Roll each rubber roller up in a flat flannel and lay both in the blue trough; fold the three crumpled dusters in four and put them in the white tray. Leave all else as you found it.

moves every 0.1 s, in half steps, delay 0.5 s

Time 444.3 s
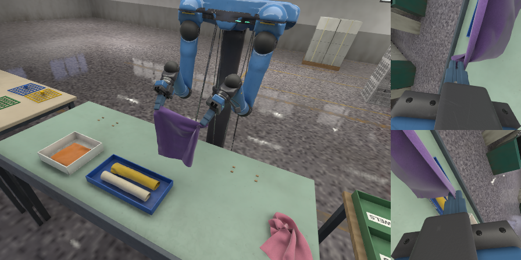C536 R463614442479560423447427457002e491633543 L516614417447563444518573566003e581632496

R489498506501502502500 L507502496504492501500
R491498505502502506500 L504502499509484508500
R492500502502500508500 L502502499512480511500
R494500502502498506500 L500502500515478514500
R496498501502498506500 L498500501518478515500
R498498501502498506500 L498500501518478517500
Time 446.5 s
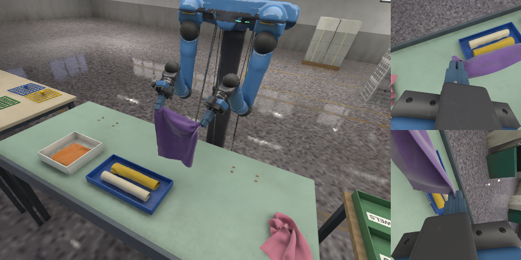C536 R463615443478563425460424448002e491633543 L516615418450565443439519576003e580632497

R501502504503500503500 L503502503516476518500
R501502504503498503500 L503502501516476518500
R501502504503498501500 L503502501516476518500
R501502502 L503502501516476518500
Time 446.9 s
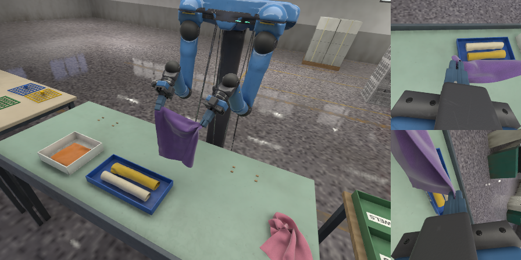C536 R464615443478565427463425445002e491633542 L516616419452567443422496562003e580633497

R501502502503500501500 L501502502516476518500
R501502502 L503502501516476518500
R503502501503498501500 L503500501516476518500
R503502501504498501500 L503500503516476518500
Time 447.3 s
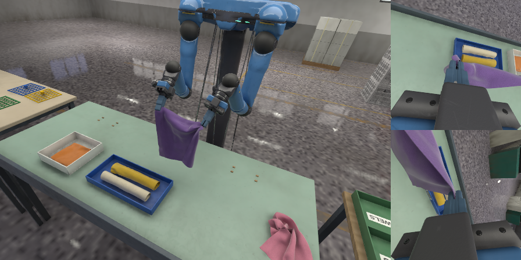C536 R464616444477566428465426443002e491633542 L517616419453567443414477545003e581633497

R501502504 L503502503516476518500
L504502501516476518500
R501500502503500501500 L504502501516474518500
R501502502 L503502501517474520500
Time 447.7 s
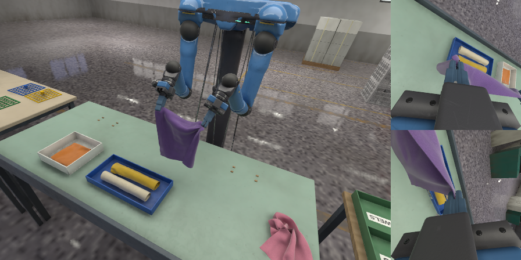C536 R464617445477567429465426442002e491633542 L517617419454568443411461525003e581633497

R503502501503500501500 L503502501515474520500
R501502504 L504502501514474518500
R501502504503498501500 L503500501516476518500
L503500501516476518500
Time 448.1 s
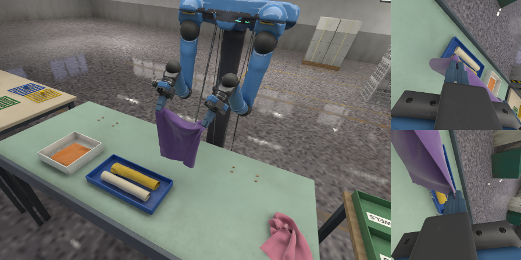C536 R464617445477568430466427440002e491633542 L518617420455569443415447502003e581633497

R501500502502500499500 L503502501514476517500
R501502502502500499500 L503502501514476517500
R501502502503500501500 L503500501514478517500
R501502502503500501500 L503500501514478517500
